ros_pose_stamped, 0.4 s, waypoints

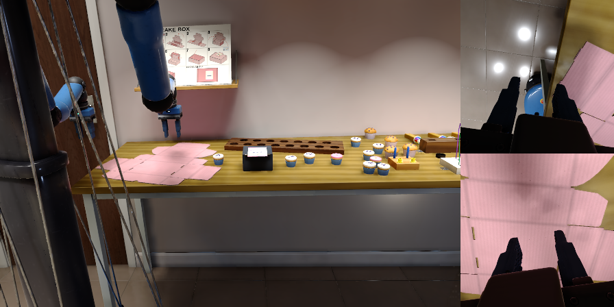R 588 1 130, 7 1 -100, 23 -97 0, 44. L 497 381 130, 7 2 -100, 23 -97 0, 44. Base. Camera -670 -693 493, 90 31 -31, 31 -95 -4
right_pose: {position: {x: 0.5880, y: 0.0005, z: 0.1300}, orientation: {x: -0.993, y: -0.116, z: -0.034, w: 0.003}}
right_gripper: {position: 0.0437}
left_pose: {position: {x: 0.4974, y: 0.3814, z: 0.1302}, orientation: {x: -0.993, y: -0.115, z: -0.034, w: 0.004}}
left_gripper: {position: 0.0437}
base: {forward: 0.0000, left: 0.0000, turn_left: 0.000}

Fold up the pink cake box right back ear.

right_pose: {position: {x: 0.5869, y: 0.0006, z: 0.1308}, orientation: {x: -0.993, y: -0.116, z: -0.035, w: 0.003}}
left_pose: {position: {x: 0.4962, y: 0.3814, z: 0.1309}, orientation: {x: -0.993, y: -0.115, z: -0.035, w: 0.004}}
base: {forward: 0.0302, left: 0.0000, turn_left: -0.039}
